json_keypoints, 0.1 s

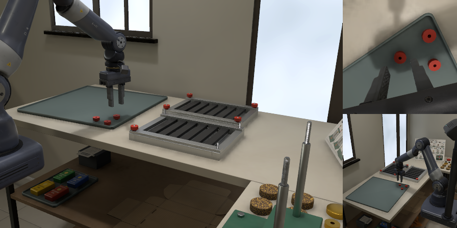R 510 -94 73, 0 -1 -100, -98 21 0, 38. Base. Camera -505 -889 445, 83 46 -31, 49 -87 1
{"arm": {"points": [510.6, -93.7, 193.3, 538.4, -100.5, 73.2, 481.9, -88.4, 73.4]}, "base": [0.0, 0.0, 0.000]}

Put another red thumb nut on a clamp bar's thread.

{"arm": {"points": [510.5, -93.8, 186.5, 538.3, -100.6, 66.5, 481.8, -88.5, 66.6]}, "base": [0.0, -0.1, 0.000]}
